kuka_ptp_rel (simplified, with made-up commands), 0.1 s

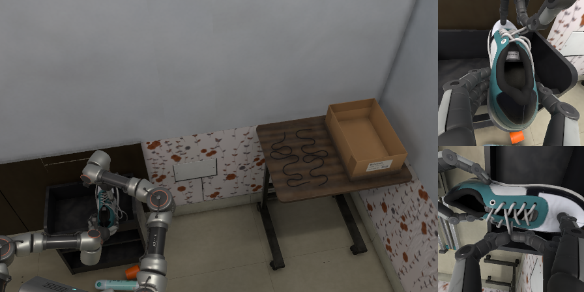R joints 101 31 -98 79 103 -93 49, 675 -241 535, -8 0 -100, 100 -1 -8, 0, tips 0 -10 129, 23 83 142, 0 7 131, -23 83 143. L joints 98 -8 -110 92 -153 68 14, 602 -184 470, 84 -34 -43, -38 -92 -1, 74, tips 0 48 145, 23 -41 147, 0 -43 146, -23 -47 147. Torso joints 188. Base. Camera -541 -318 2212, 60 -22 -77, -36 -93 -2

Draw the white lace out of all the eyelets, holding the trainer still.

R: PTP_REL {A1 0.03, A2 0.02, A3 0.00, A4 0.06, A5 0.00, A6 -0.01, A7 0.04}
R: GRIP(4.0)
R: SET_thumb({thumb_x 0.0, thumb_y -2.5, thumb_z 0.5})
R: SET_index({index_x 0.0, index_y 3.5, index_z -2.5})
R: SET_middle({middle_x 0.0, middle_y 3.6, middle_z 0.5})
R: SET_ring({ring_x 0.0, ring_y 3.4, ring_z -2.7})
L: PTP_REL {A1 0.02, A2 0.01, A3 0.02, A4 0.05, A5 -0.01, A6 0.04, A7 0.01}
L: GRIP(59.3)
